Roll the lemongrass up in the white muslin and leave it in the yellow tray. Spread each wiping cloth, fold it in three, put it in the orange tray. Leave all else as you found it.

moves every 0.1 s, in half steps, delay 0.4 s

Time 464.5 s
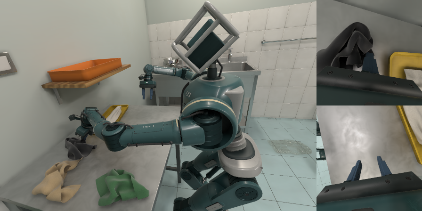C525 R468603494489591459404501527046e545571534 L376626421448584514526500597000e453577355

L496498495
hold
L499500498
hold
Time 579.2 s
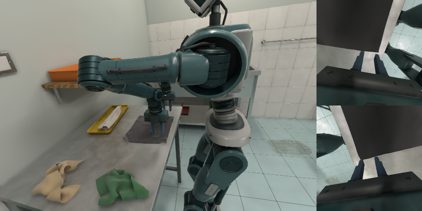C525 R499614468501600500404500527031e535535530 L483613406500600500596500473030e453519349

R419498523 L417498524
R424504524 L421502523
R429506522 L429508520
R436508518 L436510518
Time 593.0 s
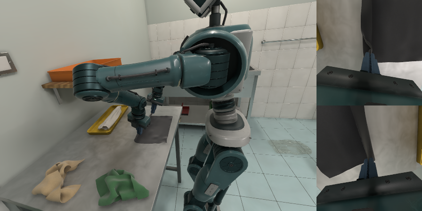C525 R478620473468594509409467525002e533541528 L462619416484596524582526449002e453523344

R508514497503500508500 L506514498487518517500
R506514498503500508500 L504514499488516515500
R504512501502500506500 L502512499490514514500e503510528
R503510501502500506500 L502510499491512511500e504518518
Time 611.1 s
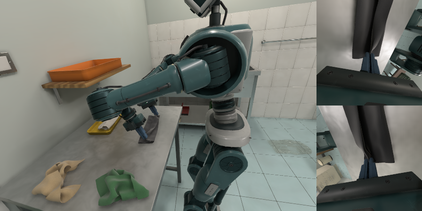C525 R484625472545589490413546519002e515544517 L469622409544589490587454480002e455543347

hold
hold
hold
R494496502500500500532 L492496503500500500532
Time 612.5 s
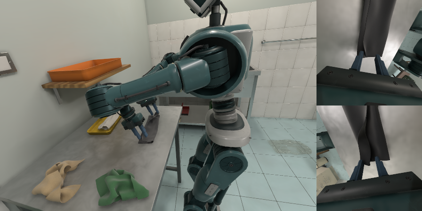C525 R481621473534594492409535520034e518539520 L466621410534594492591465480034e454538345

R500490500506500519500 L504488499504500518500
R503492501505500520500 L505488496505500520500
R503492501504500518500 L507488496505500520500
R503492501503500516500 L507490496505500515500
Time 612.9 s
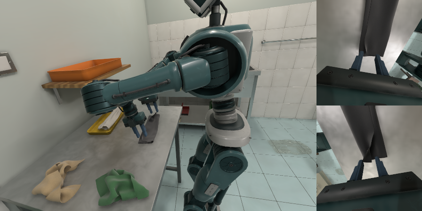C525 R481618473522597495405522521034e522537523 L465619410522597495595478479034e454534343

R501492502503500514500 L505490496505500513500
R501494502504500511500 L503492497502500512500e499486503
R500496500503500509500 L504494499501500508500e498486501
L502498499501500504500
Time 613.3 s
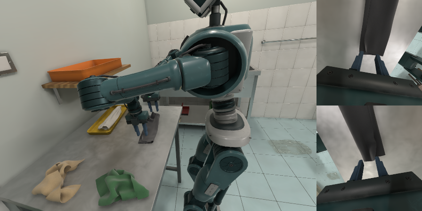C525 R481617474508600498403508521034e526536526 L467616409508600498597492478034e453531341

hold
hold
hold
R500500500500494500506 L501500502500506500506
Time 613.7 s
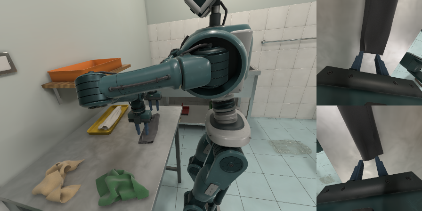C525 R481615474500600500402500522034e528535527 L467615409500600500598499478034e453529341

R499500498500486500500 L501500502500512500500
R499500498500482500500 L501500502500516500500
R499500498500480500500 L501500502500518500500
R497500499500476500500 L503502501500522500500
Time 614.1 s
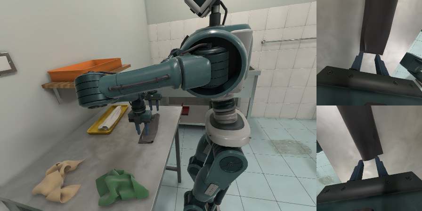C525 R481615474500600500402500520039e528535527 L467615409500600500597500477038e453529341

R497500499500472500500 L503502501500524500500
R499500498500470500500 L501500504500528500500
R499502496500468500500e493494498 L501500504500530500500
R499502496500466500500 L503502503498530501500
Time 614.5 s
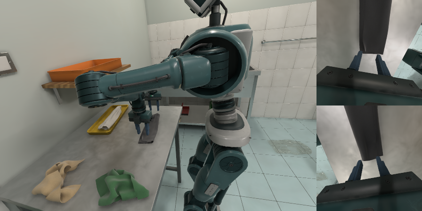C525 R481615473500600500400500505040e528535527 L468615409500600500593500464040e453529342

R499500496500466500500 L503502501498530501500
R497500497500464500500 L501500504500532500500
R497500497500462500500 L501500504500534500500e499488509
R497500497501464502500 L501500504500532500500
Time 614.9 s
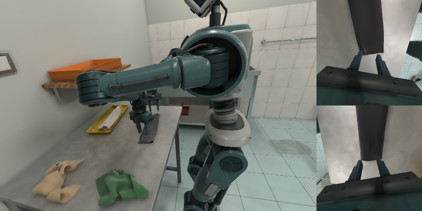C525 R480616473500600500402500481040e527534526 L468615410500600500583500445040e453528343

R499502498501464502500 L501500504500532500500
R499502498500464500500 L503502503500532500500
R499500496500464500500 L503502503500532500500
R497500497500464500500e490488497 L501502504500532500500
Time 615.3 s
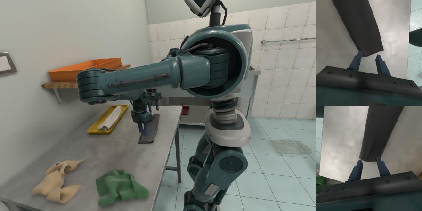C525 R480616472500600500411500455040e526534526 L468615410500600499568500426040e453527345

R497500497502464499500 L501500504500532500500
R497500497502464499500 L503500503500532500500
R499502496500464500500 L503502503500532500500
R499500498500464500500 L501502504500532500500
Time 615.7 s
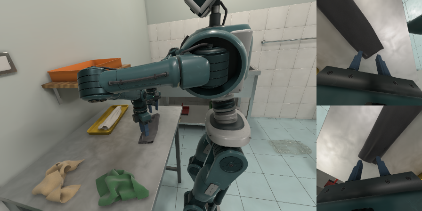C525 R480616471500600500426500433040e524533526 L469616411500600499548499412040e453526346

R499500498500464500500 L501500504500532500500
R499500496500464500500 L503500503500534500500
R497502497500464500500 L503502503500534500500
R497500497500466500500 L501502504500530500500e500494506
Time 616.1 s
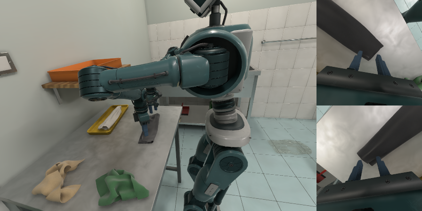C525 R479616471501600500447501415040e523532525 L470616412500600499525499403040e453526347

R499502496500468500500 L501502504500528500500
R499506498501472502500 L503508503500524500500
R499516498500478500500 L503516501500518500500
R497528499500488500500 L500526500500510500500
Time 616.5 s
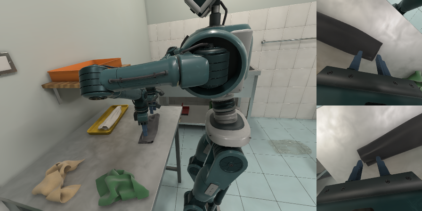C525 R479616470501600500471500404040e522531524 L470616413500600499501499400040e453525349

R498540501 L500538500
R501542502 L500538500
R500534500 L500530500
R500520500 L500516500
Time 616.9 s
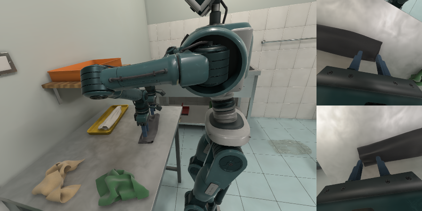C525 R478619470500600500487500401040e520532523 L470619413500600499488499401040e453527350

R500506500
hold
hold
hold
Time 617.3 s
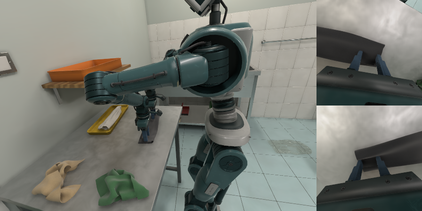C525 R478627470500600500487500401040e519536522 L470626413500600499487499401040e453531351

R500502500 L500502500
R500504500 L500504500
R500506500 L500506500
R500508500 L500506500
R500508500 L500506500
R500506500
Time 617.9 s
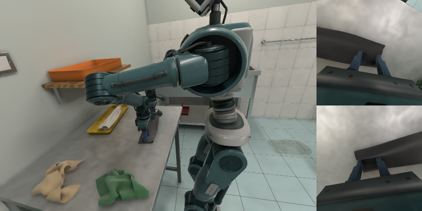C525 R479627470500600500487500401040e519536522 L470626413500600499488499401040e453531351

R500508500 L500504500
hold
L500504500
hold
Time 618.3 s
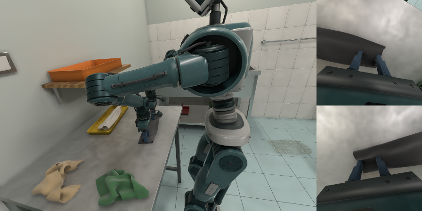C525 R479628470500600500487500401040e519536522 L470627413500600500488499401040e453532352

hold
R500506500500500500492 L500504500502500499492
R499506498 L499506503
R501506496500500500492 L499506504500500500492
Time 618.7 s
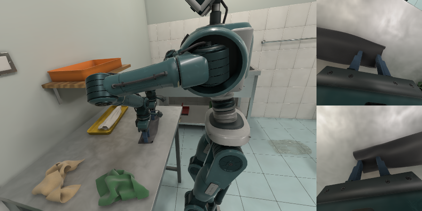C525 R479628470500600500487500401040e519536522 L470627413500600499488499401040e453532352

R500508494500500500492 L501504508
R500508494499500498492 L503504508500500500492
R499506492499500498492 L503506508
R499506492500500500492 L503506508502500499492
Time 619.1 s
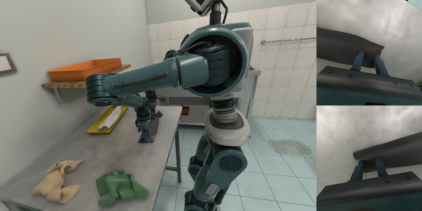C525 R478628469500600501487501401029e519536521 L470627413500600500488500401029e453532352

R499508492498500501492 L501506510
R500506494498500501494 L501506510499500498494
R500506494499500498496 L501506508
R500508494499500498497 L503506508500500500496
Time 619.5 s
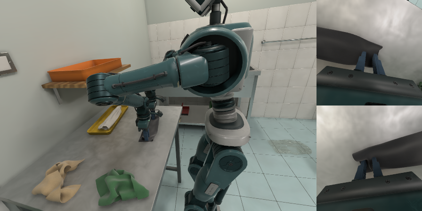C525 R478628468500600501487501401015e518537521 L470627415499600500487500401017e454532353

hold
R501506497500500500500 L503506503500500500497
hold
R501508497500500500497
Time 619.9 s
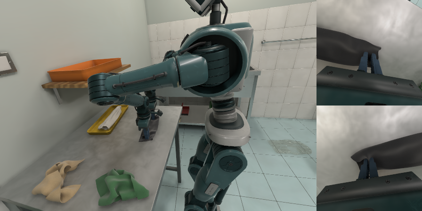C525 R478628466500600500487500401003e517537520 L471627416500600499487499401006e454533355

L500506500
hold
hold
R501506502499500498537 L499504498502500499540
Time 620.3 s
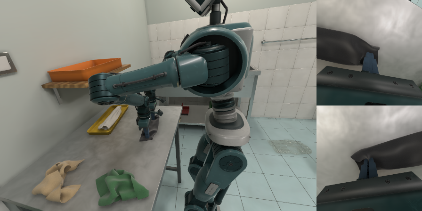C525 R478628466500600500487500401003e517537520 L471627417499600499488499401000e454533355

R501504504 L500504494
R503504508 L499502492
R502502512 L499502490
R502502512 L498502488
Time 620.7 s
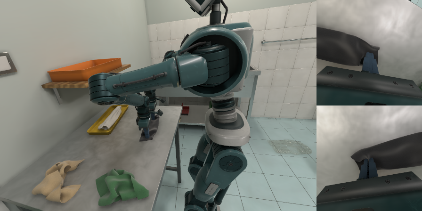C525 R478628466500600501487500401006e517537520 L471627417499600500488500401003e454533355

R502504512 L498502488
R502504512 L498502488
R503506514 L499504490
R502506512 L499506492
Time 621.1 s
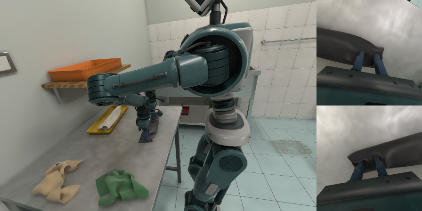C525 R478628468500600500487500401039e518537521 L471627415499600500488500401039e453532353

hold
L499504496
R500506506
hold
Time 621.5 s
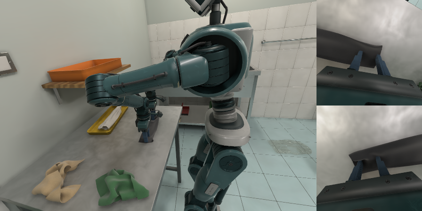C525 R479628469500600500487500401039e519537522 L470627413499600501488501401040e453532351

hold
R500494506 L499494498
R502482506 L499484498497500499500
R501472502 L500472500
R500466500 L500468500
R500468500 L500470500
R500474500 L500476500
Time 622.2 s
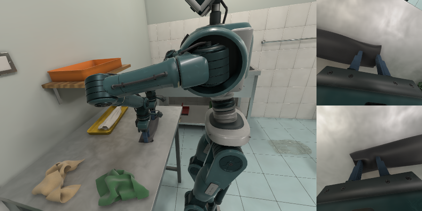C525 R479627470501600500487500401040e520536522 L470626413500600500488500401040e453531351

R500486500500500500500 L500486500
hold
hold
hold
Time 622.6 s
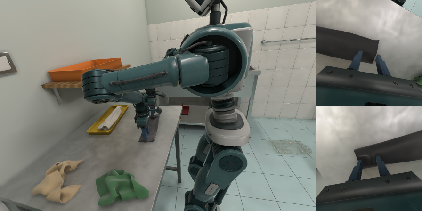C525 R479620470500600500487500401040e521533524 L470620413500600500487500401040e453528349

R501502504498500501526 L501502502502502499526
R503504509494500502500 L503506503504502499500
R507506514492500503500 L504508505506500498500
R508508516494500502500 L504510507506500500500
R506514511496500499500 L504514505504500501500
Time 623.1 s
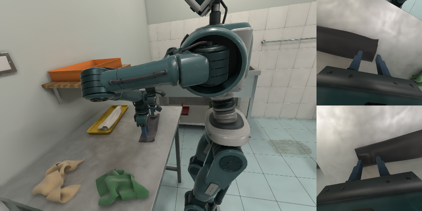C525 R479619470500600500487500401040e522532524 L470619413500600500487500401041e453527349

R502520506 L503520501502500499500
R501524502498500501500 L498522501502500499500
R500524500 L500522500
R500520500 L500518500
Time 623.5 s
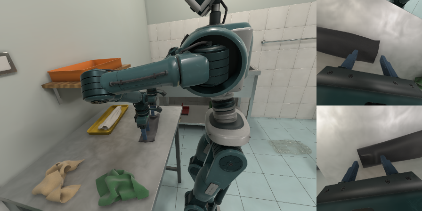C525 R480620473499600496487496401066e526533526 L471621414501600504487504401066e453529348

R500514500 L500514500
hold
R500502500
hold
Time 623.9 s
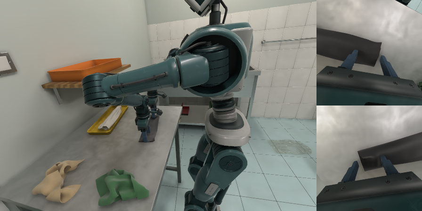C525 R480625473499600494487494401066e526535526 L471625414501600505487505401066e453532349

hold
R500502500 L500502500
R500504500
R500506500 L500504500
R500506500 L500504500
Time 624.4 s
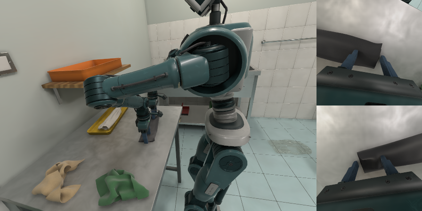C525 R480627473499600495487494401066e525536525 L471626414501600505487505401066e453533349

R500506500 L500506500
R500506500
R500506500 L500504500
R500508500
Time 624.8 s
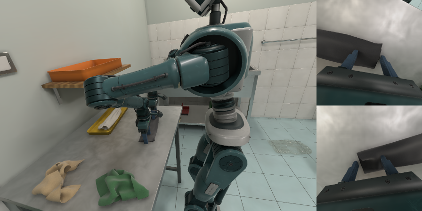C525 R480628473499600495487494401066e525536525 L471627414501600505487505401066e453533349

hold
hold
L500504500
hold
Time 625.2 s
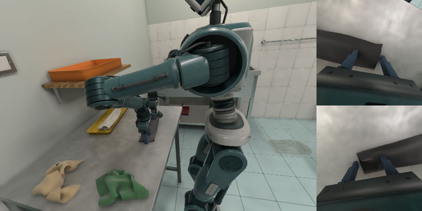C525 R480628473499600495487495401066e525536525 L471627414501600505487505401066e454534349

hold
R499506498498500501492
R499506492
R499506485498498501492
R498504475497498499492
R498504475
R497504480498500501492
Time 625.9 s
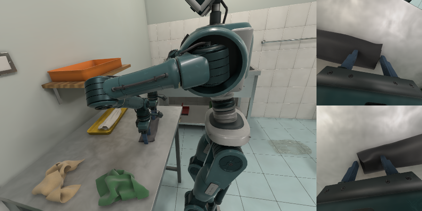C525 R480628474499600496487496401060e525537525 L471627414501600504487504401066e453534349

R497504480
R498504482498500501492
R498504482
R500504487500500500492
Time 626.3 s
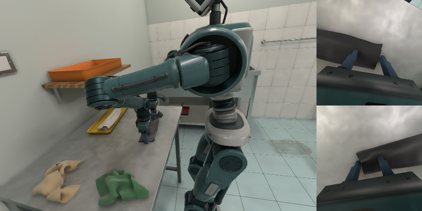C525 R480628470500600496488496401047e522537523 L471627414501600504487504401066e453534349

hold
R501504502500500500492
R501506502
R501506502500500500492
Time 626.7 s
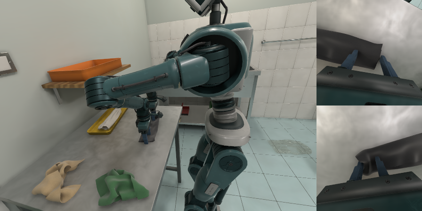C525 R479628466499600495488495401031e520538522 L471627414501600504487504401066e454534349

hold
R501506502502502499493
hold
hold
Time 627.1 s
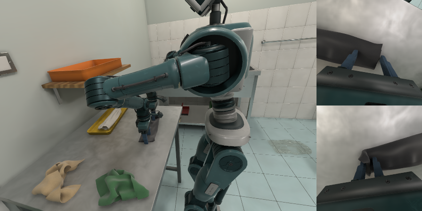C525 R479628466499600494488494401018e521538522 L471627414501600504487504401066e454534349

R501508502499500498494 L500504500500500500492
R501508502499500498494 L499504504
R501508502502500499492 L501504508
R503508501502500499500 L501504508502500499492
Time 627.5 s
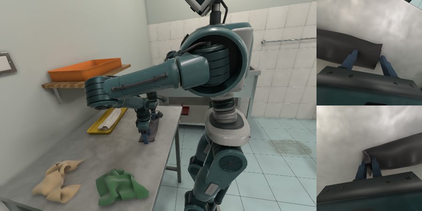C525 R479628466498600495487494401015e521538522 L471627414501600504487504401066e453534349

R503508501501500497495 L501504508
L501504508500500500492
R503510501499500498495 L499504509
L500504506500500500492
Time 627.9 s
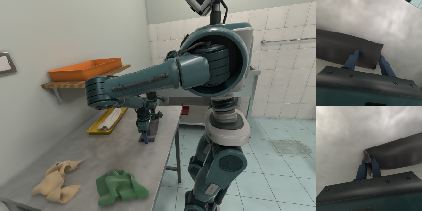C525 R479627466498600494488494401012e521538522 L471627415501600504487505401054e454534350

L500504506
L500504506497500499492
L501504508
L500504506498500501492
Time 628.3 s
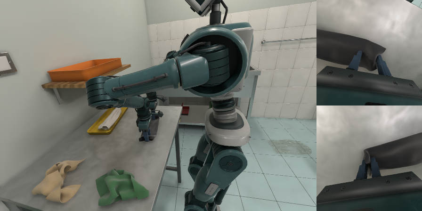C525 R479627466499600494488494401012e521538522 L471627416501600505487505401039e454534351

L500506506
L500506506500500500492
L500504506
L501504508500500500494
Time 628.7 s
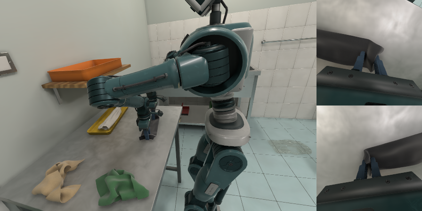C525 R479627466499600494488494401012e521538522 L472627418501600505487505401023e454534353

L501504508
L501506508500500500496
L502504506
L501504504
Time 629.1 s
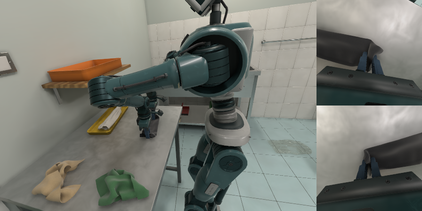C525 R479627466498600494488494401012e521538522 L472627419501600505487505401011e454535354

hold
L500506500499500498497
hold
L500504500500500500497
